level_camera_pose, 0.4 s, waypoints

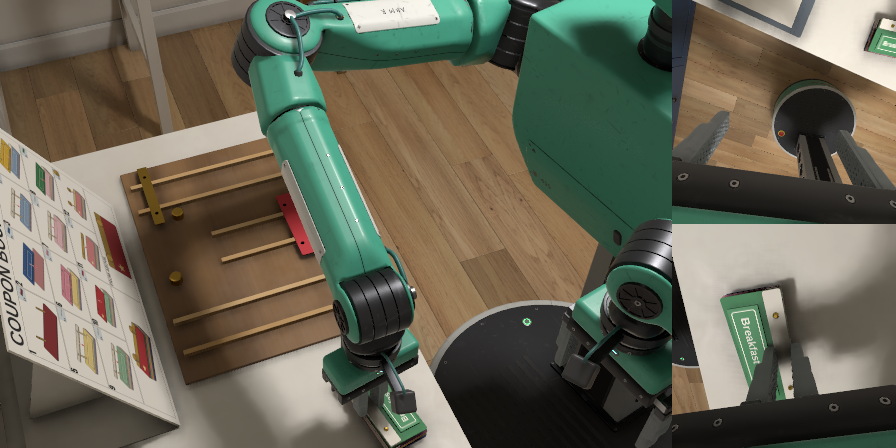R 41 1021 598, 0 100 1, -85 0 -53, 15. L 282 826 492, 0 100 0, -55 0 84, 110. Base. Camera 1059, 0 75 66, 100 0 0
R510755400500600501415500447015 L570707373500600500445500584110 B500500500

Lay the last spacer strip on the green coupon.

R510756400500600501415500448008
